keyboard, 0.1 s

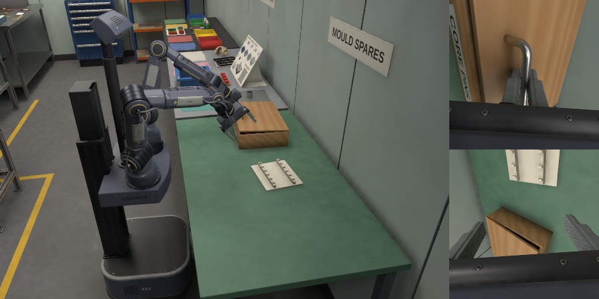R 66 731 1410, 53 80 30, -77 60 -24, 110. L 83 818 1782, 68 73 6, 73 -68 7, 10. Base. Camera 948, -1 51 86, 100 2 0

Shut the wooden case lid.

L> f3 w1 x2
